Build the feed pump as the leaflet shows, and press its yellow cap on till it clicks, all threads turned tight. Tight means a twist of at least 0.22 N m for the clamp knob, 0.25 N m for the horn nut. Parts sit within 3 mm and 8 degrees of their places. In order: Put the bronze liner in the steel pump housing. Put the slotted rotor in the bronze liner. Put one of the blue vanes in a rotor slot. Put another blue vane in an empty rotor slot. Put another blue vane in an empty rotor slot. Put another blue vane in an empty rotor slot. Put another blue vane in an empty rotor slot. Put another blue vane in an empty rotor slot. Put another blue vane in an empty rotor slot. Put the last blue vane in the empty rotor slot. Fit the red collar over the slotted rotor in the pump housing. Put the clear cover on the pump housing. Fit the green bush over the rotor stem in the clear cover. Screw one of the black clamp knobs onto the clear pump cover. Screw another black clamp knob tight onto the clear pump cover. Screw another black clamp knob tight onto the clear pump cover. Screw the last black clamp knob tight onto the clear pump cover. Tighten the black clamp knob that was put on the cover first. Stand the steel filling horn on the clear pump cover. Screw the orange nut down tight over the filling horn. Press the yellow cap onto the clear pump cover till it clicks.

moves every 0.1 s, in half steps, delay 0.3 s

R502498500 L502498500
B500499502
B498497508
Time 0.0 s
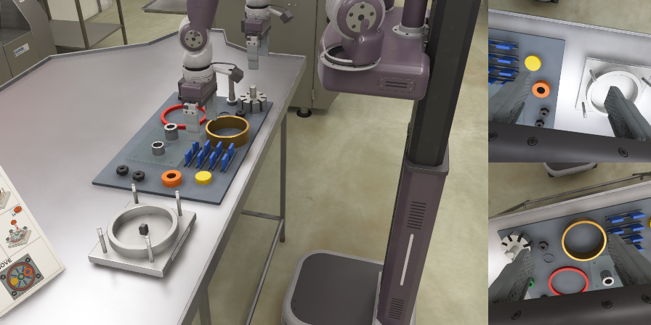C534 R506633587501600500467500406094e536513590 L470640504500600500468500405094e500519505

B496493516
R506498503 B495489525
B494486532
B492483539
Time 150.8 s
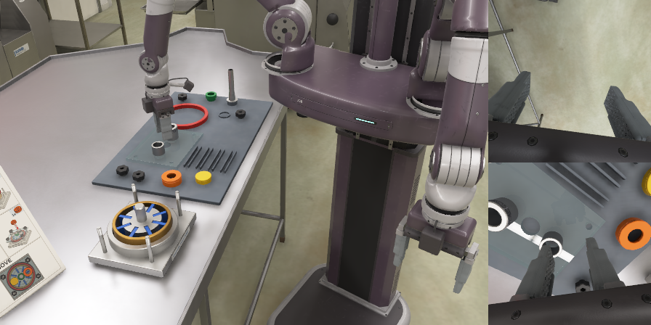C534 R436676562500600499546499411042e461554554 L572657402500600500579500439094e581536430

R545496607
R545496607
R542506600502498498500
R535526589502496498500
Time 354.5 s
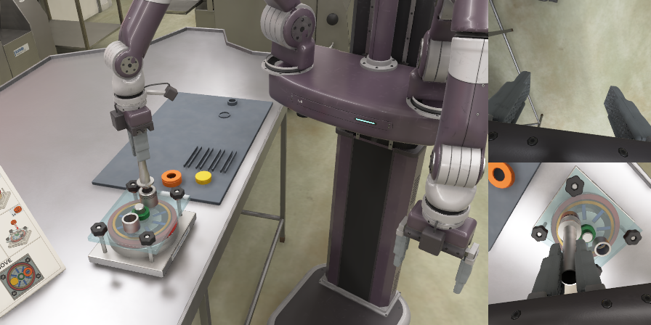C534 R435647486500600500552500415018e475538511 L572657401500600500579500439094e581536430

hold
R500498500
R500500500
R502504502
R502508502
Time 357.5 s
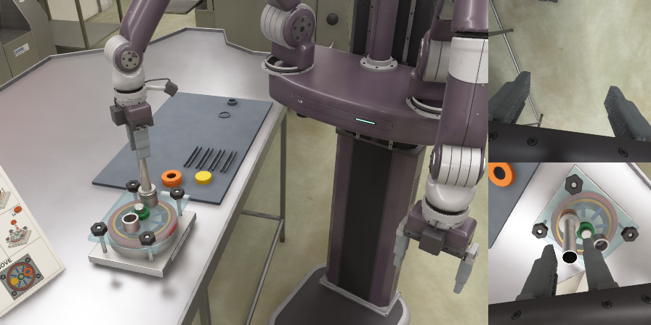C534 R435641486499600499552500415034e478535513 L572657401500600500579500439094e581536430

R497494496480500532540
R496494498482500532523
R496496498482498534500
R496496498480498534500e509502505
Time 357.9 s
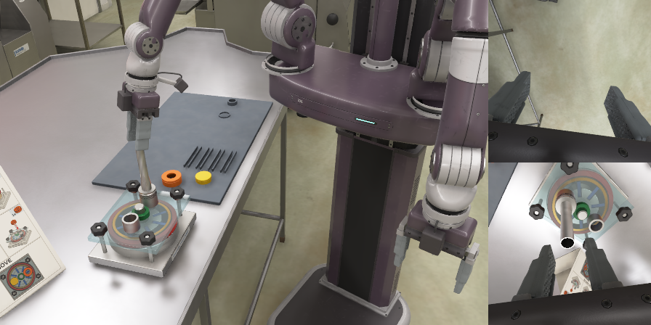C534 R434637485478597486552500415055e486529517 L572657401500600500579500439094e581536430

R496496498480500532500
R496496498480500530500
R498498498485500524500
R500496500490500517500
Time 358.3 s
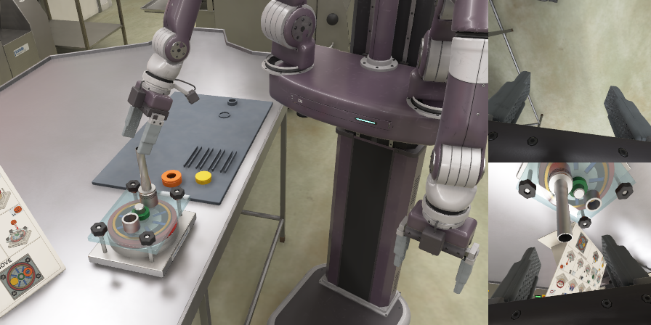C534 R433636484456585473553500415078e490528520 L572657401500600501579500439094e581536430

R500496500493500511500
hold
hold
hold
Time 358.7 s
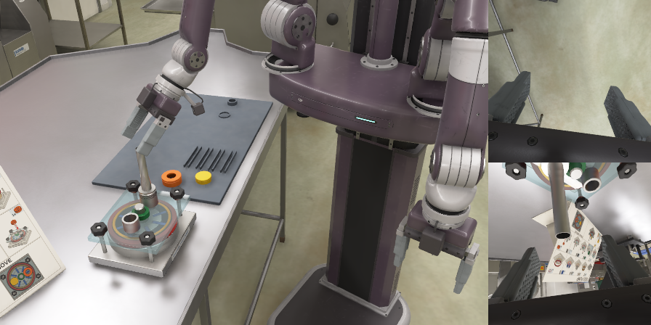C534 R432636483442573464553500415078e490531520 L572657401500600501579500439094e581536429

B496498500
B486494501
B473490501
B461485501
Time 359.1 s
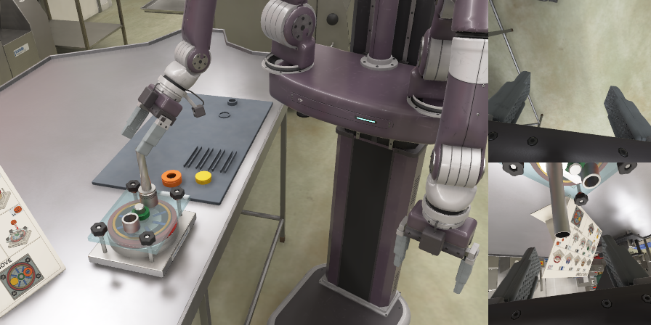C534 R432636483440571462553500415078e490531520 L572657401500600500579500439094e581536429

B452481502
B445479502
B442478502
B444478502
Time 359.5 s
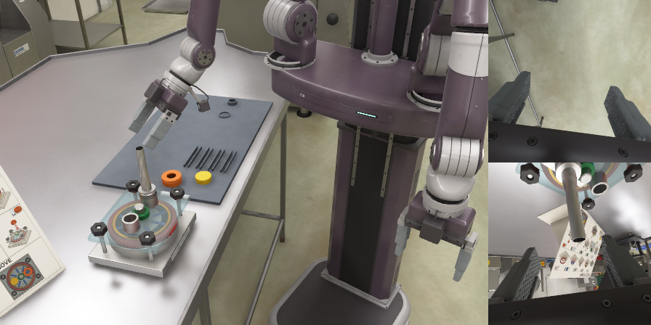C534 R435636493440571463553500415078e493531531 L575657411500600501579500439094e585536441

B448479502
B454482502
B462486502
B474490501
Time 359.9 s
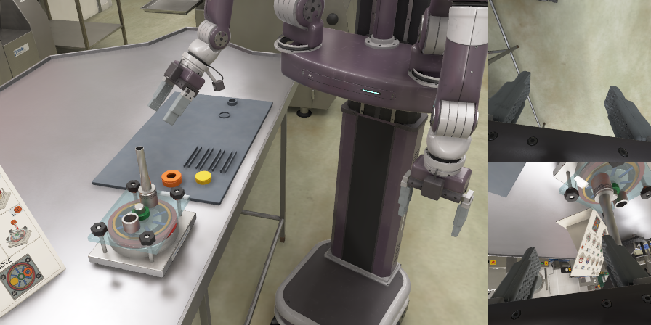C534 R443636519440570462554500416078e501531555 L584657438500600500580500439094e593536466

B486494500
hold
hold
hold
